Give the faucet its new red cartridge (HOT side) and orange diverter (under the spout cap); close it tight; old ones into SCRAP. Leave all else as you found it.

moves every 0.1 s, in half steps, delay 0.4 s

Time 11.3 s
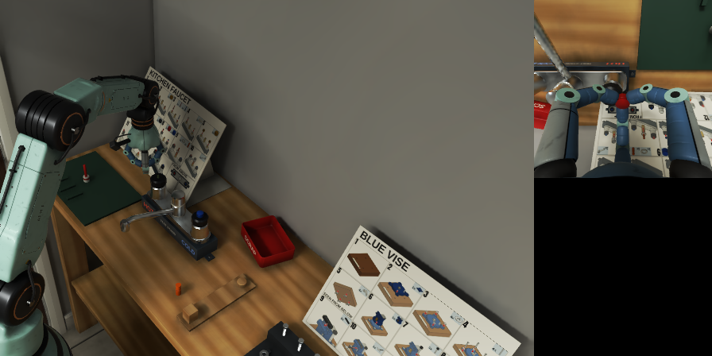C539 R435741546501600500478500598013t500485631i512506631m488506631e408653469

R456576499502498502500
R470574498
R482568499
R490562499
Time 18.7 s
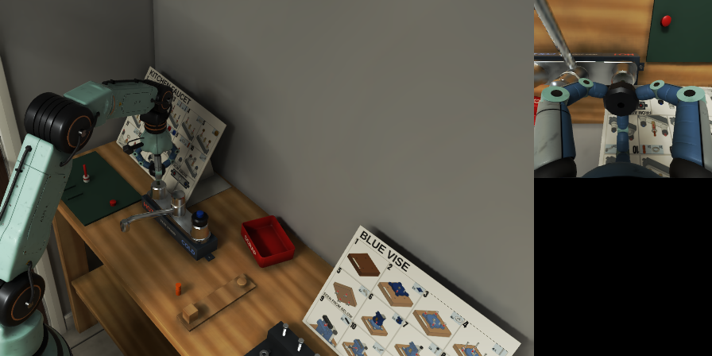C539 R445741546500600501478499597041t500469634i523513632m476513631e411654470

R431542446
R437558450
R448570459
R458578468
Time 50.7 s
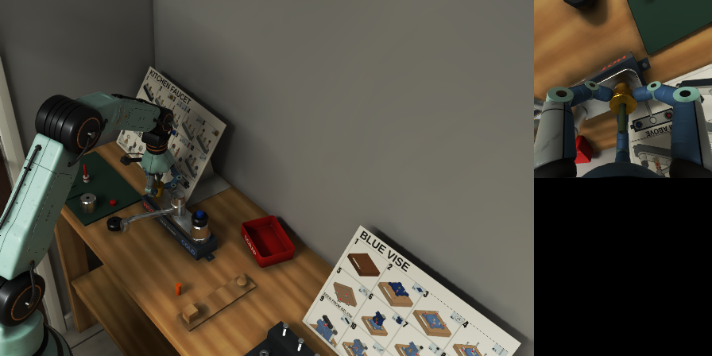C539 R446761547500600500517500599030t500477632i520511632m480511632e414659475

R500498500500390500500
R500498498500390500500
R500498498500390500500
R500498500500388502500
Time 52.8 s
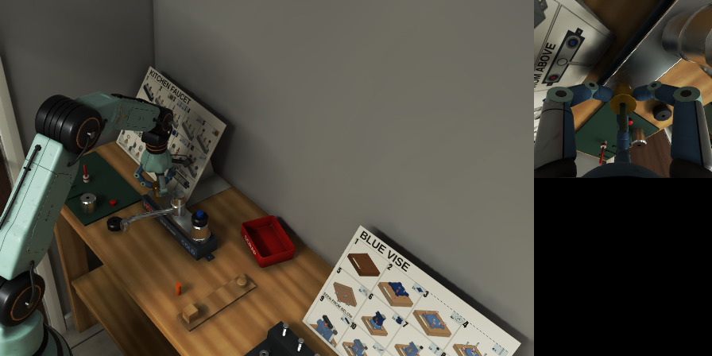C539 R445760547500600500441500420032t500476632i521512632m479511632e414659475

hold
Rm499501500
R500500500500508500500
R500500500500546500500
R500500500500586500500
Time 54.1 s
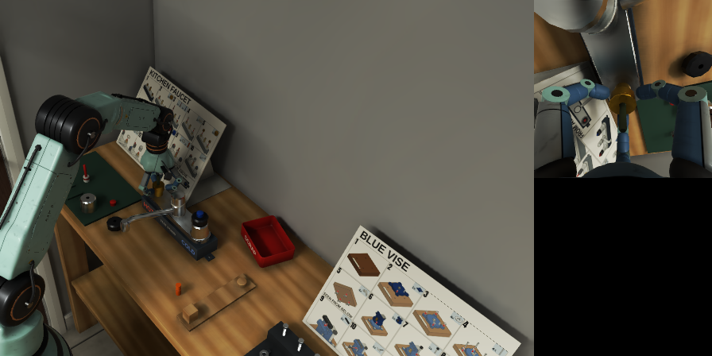C539 R445760547500600500401500514041t500472632i524514632m475515632e414659475

R500500500500610500500
R500500500500610500500
R500500500500610500500
R500500500500610500500
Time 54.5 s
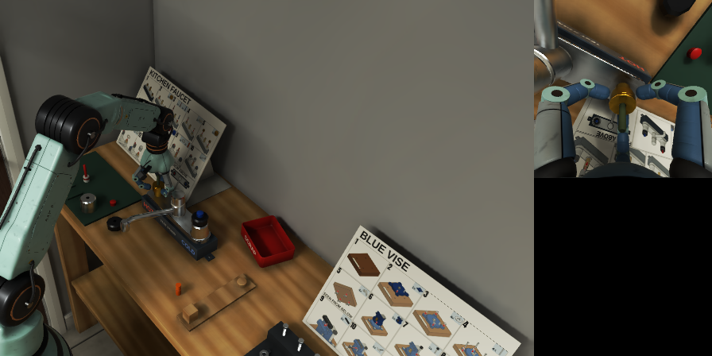C539 R445760547500600500443500582041t500472632i524514632m475515632e414659475

R500500500500610500500
R500500500500612500500
R500500500500610500500
R500500500500610500500
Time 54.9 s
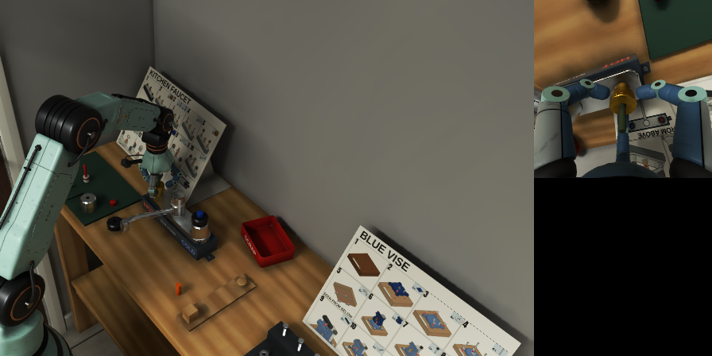C539 R445760547500600500522500598041t500472632i524514632m475515632e414659475

R500500500500608500500
R500500500500610498500
R500500500500608498500
R500500500500608500500
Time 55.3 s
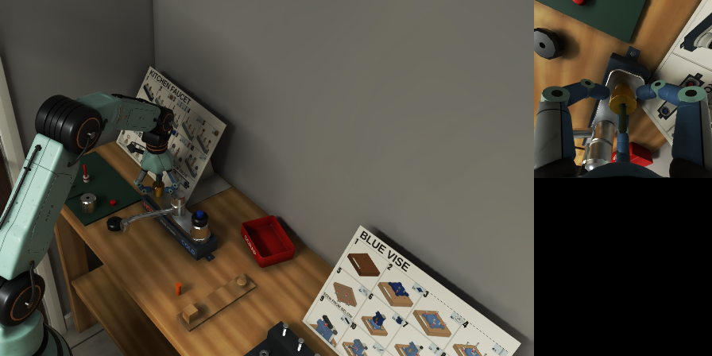C539 R445760547500600500587500549041t500472632i524514632m475515632e414659475

R502500500500608500500
R502500500500610500500
R500500500500610500500
R498500500500612500500
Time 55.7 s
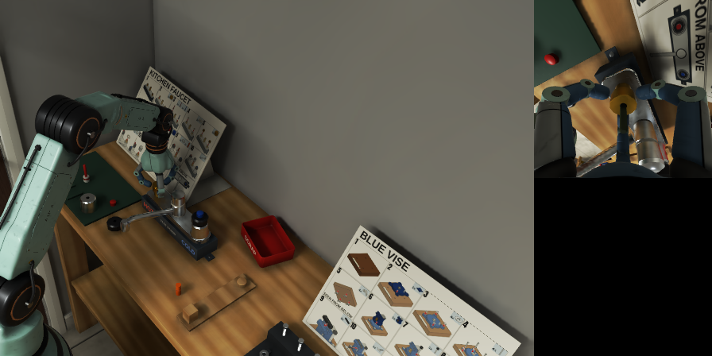C539 R445760547500600500595500469041t500472632i524514632m475515632e414659475

R500500500500610498500
R500500500500602498500
R500500500500564500500
hold
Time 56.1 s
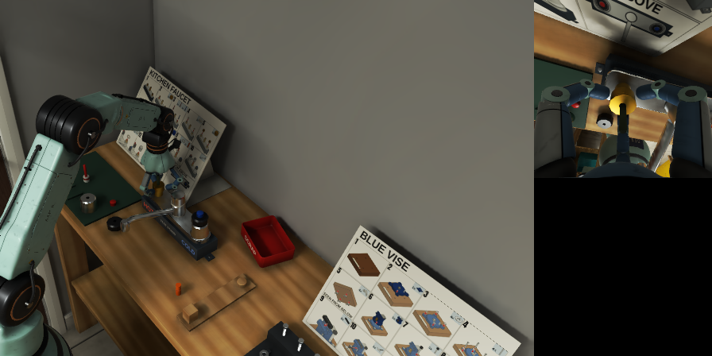C539 R446760547500600500541500409041t500472632i524514632m475515632e414659476

hold
R500500500500500500500
hold
Rt500505500i496498500m504498500
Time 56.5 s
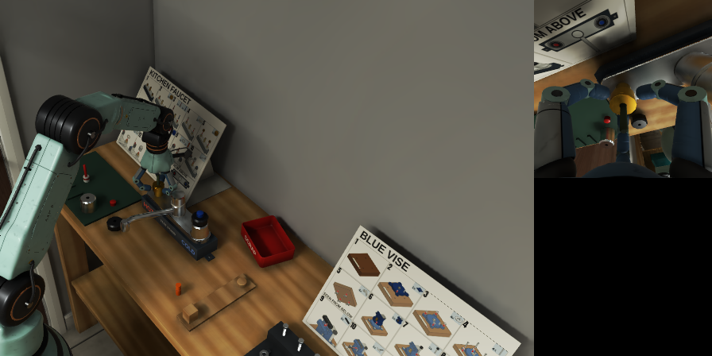C539 R446760547500600500482500402041t500472632i524514632m475515632e414659475

hold
Rm504498500
Rt500503500i496498500m504497500
Rt500498500i499499500m501499500
Rt500501499i496497498m504497498
Rt500505497i491495494m509495494
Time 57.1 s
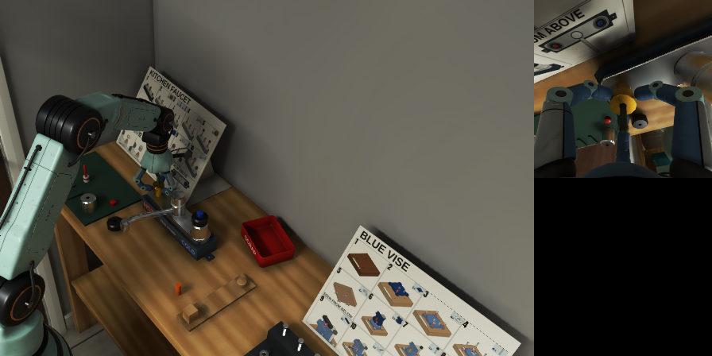C539 R446760547500600500482500402034t500476632i522513632m478513632e414659475

Rt500509495i487493491m513492491
R500500500500492500500t500508496i488493492
R500498500500454500500m512493493
R500498500500412500500
R500498500500394500500i489493493
R500498500500390500500
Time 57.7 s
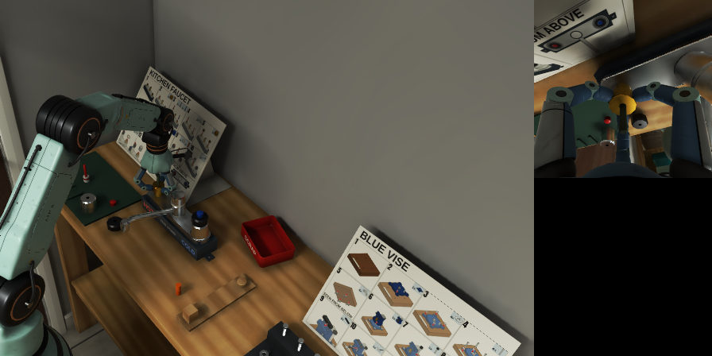C539 R446761547500600500484500401030t500477631i519511631m480511632e414659475

R500498500500390500500
R500498500500390500500
R500498500500390500500
R500498500498390500500
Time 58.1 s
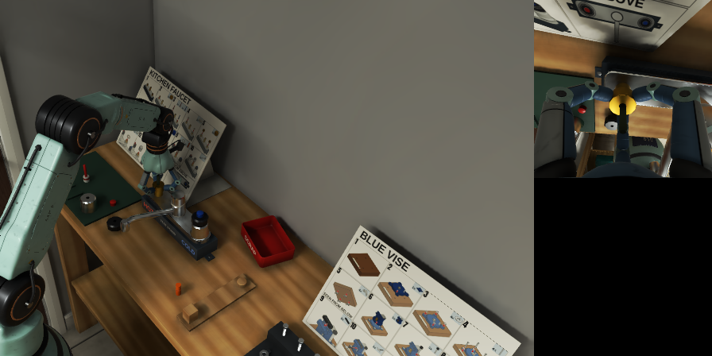C539 R446760547500600500545500411030t500477631i520511631m480511632e414659475

R500498500498392500500
R500498500500392502500
R500498500500390502500
R500498500500390500500
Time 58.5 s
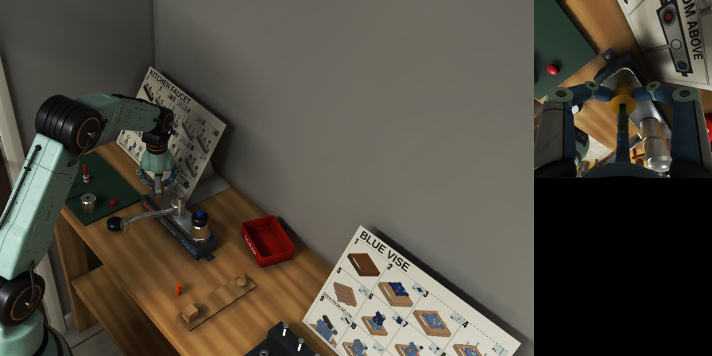C539 R446760547500600500597500474030t500477631i520511631m480511632e414659475

R500498500500388500500
R500498498500388500500
R500498498500390500500
R500498500500390500500
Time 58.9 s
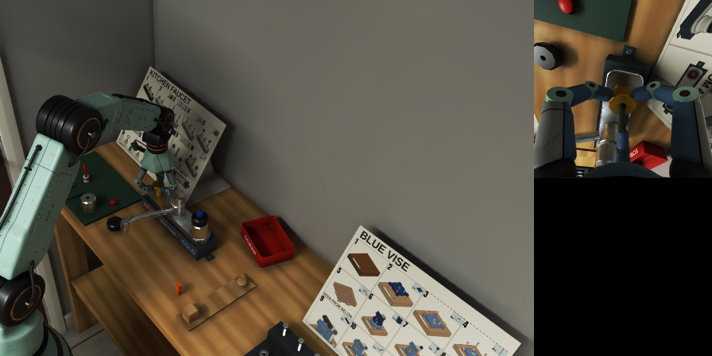C539 R446760547500600500585500553030t500476632i520511631m480511632e414659476

R500498500500390502500
R500498498500390502500
R500498498500388500500
R500498500500390500500
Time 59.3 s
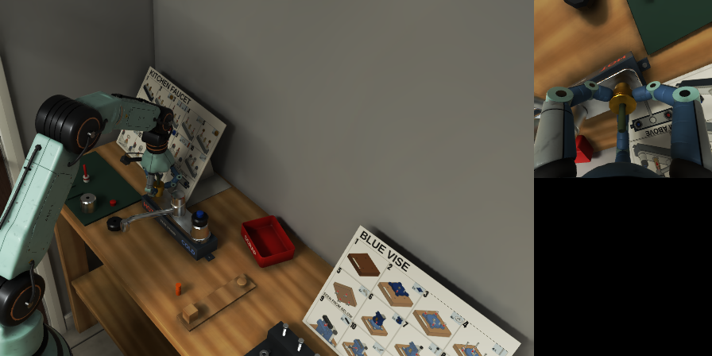C539 R446760547500600500518500598030t500477631i520511631m480511632e414659475

R500498500500390500500
R502498500500390500500i488495493m511494493
R502498500500392500500
R500498500500390500500
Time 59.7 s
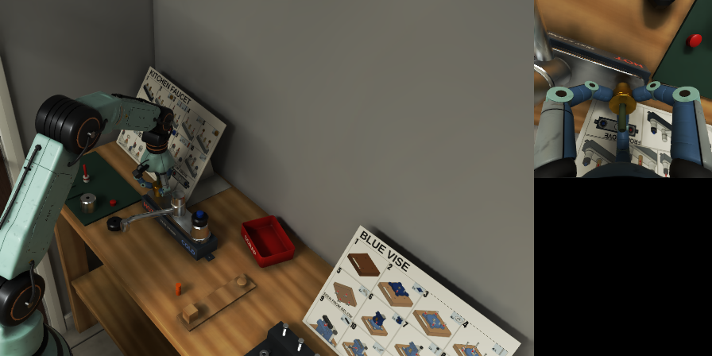C539 R445760547500600500439500579030t500477631i520511631m480511632e414659475

R500498500500390500500
R500498500500390502500
R500498500498392502500
R500498500500398500500
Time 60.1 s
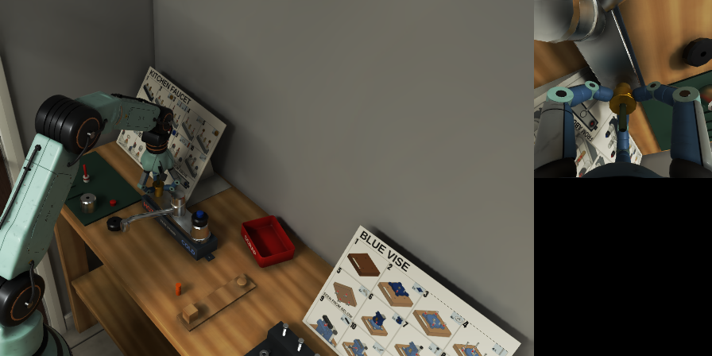C539 R445760547500600500400500509030t500477631i520511631m480511632e414659475

R500498500500436500500
R500498500500478500500
hold
hold
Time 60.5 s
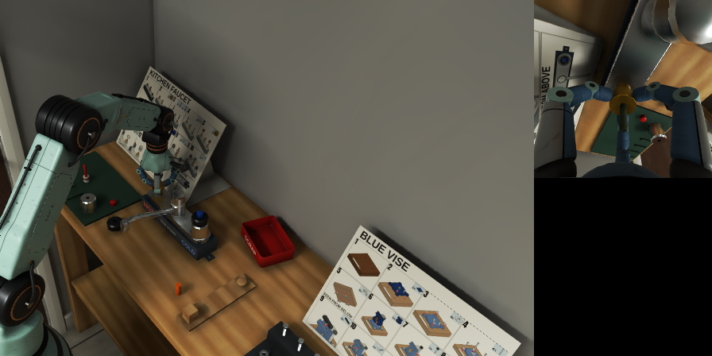C539 R446760547500600500426500432030t500477631i520511631m480511632e414659475

hold
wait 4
Rt500504498i494497497m506497497
R500496500t500499500i499500500m501500500
Rt500498500i502501500m498501500
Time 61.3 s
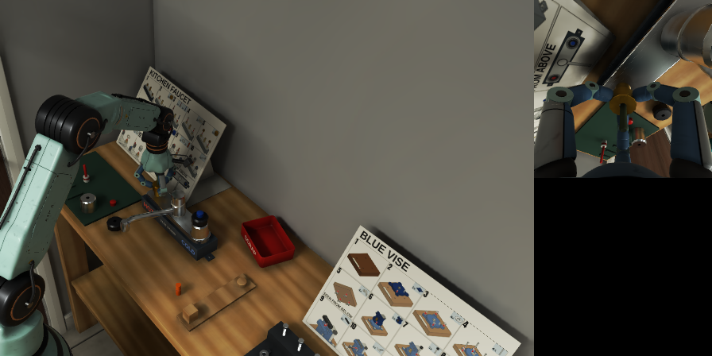C539 R446760547500600500440500420030t500477631i520511631m480511632e414659475

Rt500496500i503502500m497502500
Ri503502499m497502499
hold
Rt500498500i502501500m498501500
Rt500499501
R500502500500524500500t500499501
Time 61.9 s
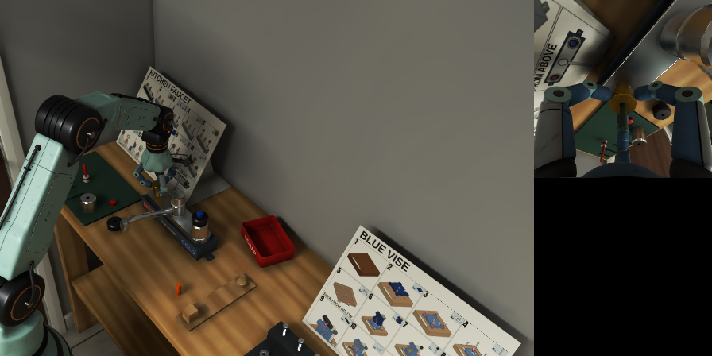C539 R446760547500600500440500420036t500474632i522513632m478513632e414659475

R500502500500568500500i501500501
R500500500500600500500
R500500500500608500500
R500500500500610500500
R500500500500610498500
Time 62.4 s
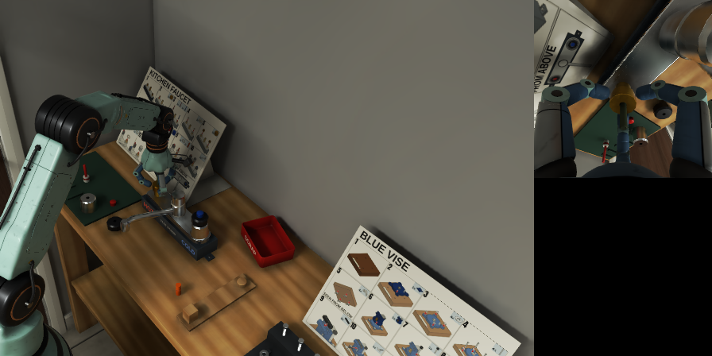C539 R446760547500600500435500424041t500471632i524514632m476514632e414659475

R500500500500612498500
R500500500500610500500
R500500500500608500500
R500500500500608500500
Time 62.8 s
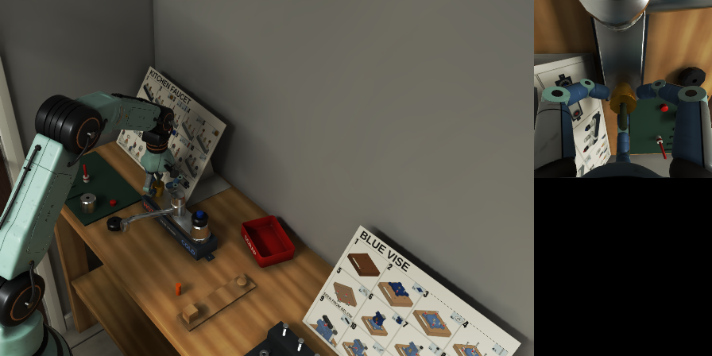C539 R446760547500600500400500492041t500471633i525514633m476514632e414659475

R500500500500612500500
R500500500500610500500
R500500500500610500500
R500500500500608500500
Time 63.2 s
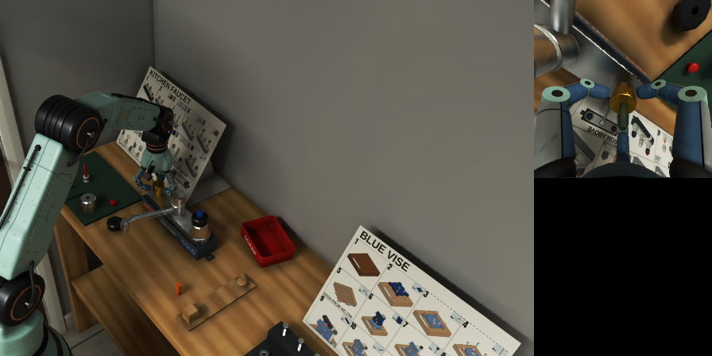C539 R446760547500600500427500569041t500471633i525514633m476514632e414659475

R500500500500610500500
R500500500500610500500
R500500500500608498500
R500500500500610498500
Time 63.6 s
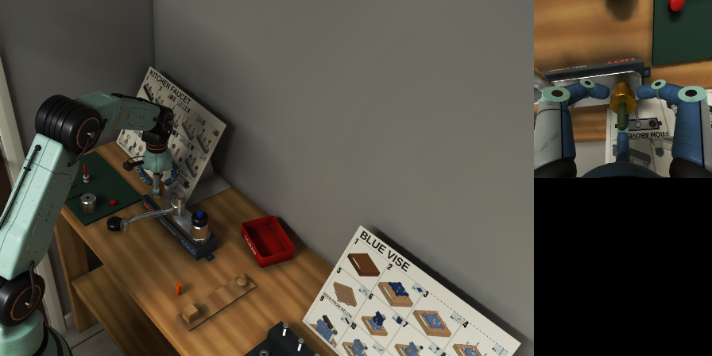C539 R445760547500600500503500600041t500471633i525514633m476514632e414659475

R500500500502612500500
R500500500502610500500
R500500500500610500500
R500500500500610500500
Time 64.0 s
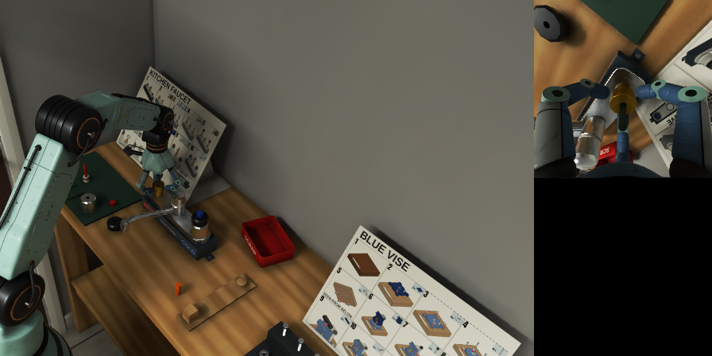C539 R446760547500600500575500566041t500471633i525514633m476514632e414659475

R500500500500610500500
R500500500500610500500
R500500500500612498500
R500500500500608498500
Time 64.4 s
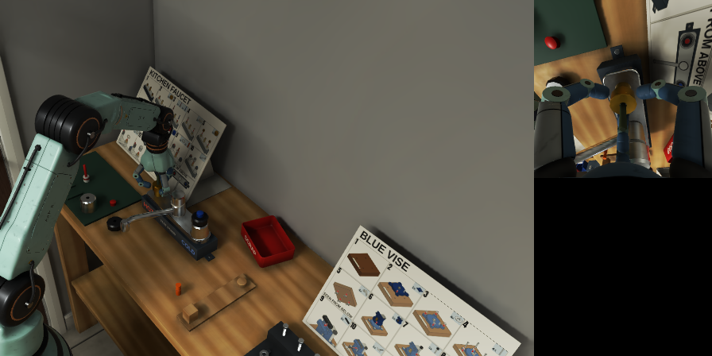C539 R445760547500600500599500489041t500471633i525514633m476514632e414659475

R498500500500608500500
R500500500500610500500
R500500500500586500500
R500500500500540500500
